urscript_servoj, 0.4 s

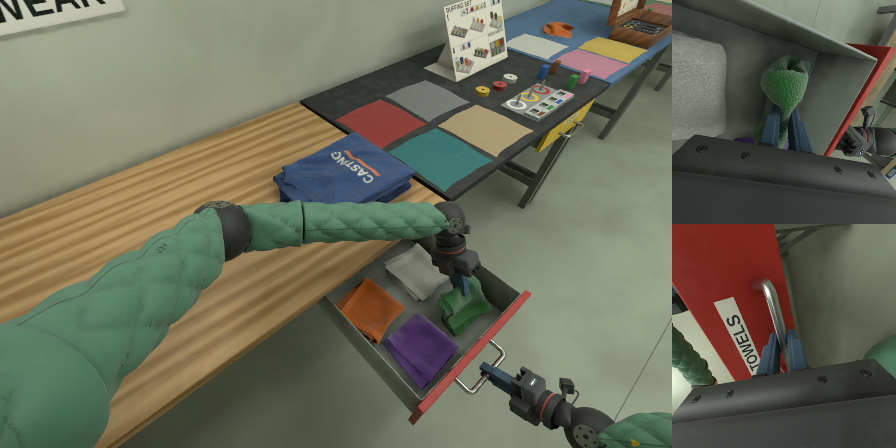R joints 24 80 -95 121 -89 -30 45, 391 -357 686, 68 57 -47, -36 -30 -88, 12. L joints 60 2 -93 80 89 -68 23, 577 -329 740, -38 -32 -87, -66 -55 50, 13. Torso joints 735. Base. Head 0 48. Camera 139 -7 1492, 66 0 -75, 0 -100 0
servoj([0.4122, 1.4048, -1.6537, 2.1193, -1.5465, -0.5262, 0.7799]) # right
rq_move(228) # right
servoj([1.0532, 0.0302, -1.6177, 1.3909, 1.5471, -1.1789, 0.4020]) # left
rq_move(226) # left
set_torso([0.735])
set_base([0.000, 0.000, 0.0000])
set_head([-0.0017, 0.8388])

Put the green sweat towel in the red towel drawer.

servoj([0.4122, 1.4047, -1.6537, 2.1177, -1.5438, -0.5252, 0.7843]) # right
rq_move(254) # right
servoj([1.0230, 0.0402, -1.5954, 1.3312, 1.5824, -1.1786, 0.3114]) # left
rq_move(236) # left
set_base([0.000, 0.000, -0.0002])
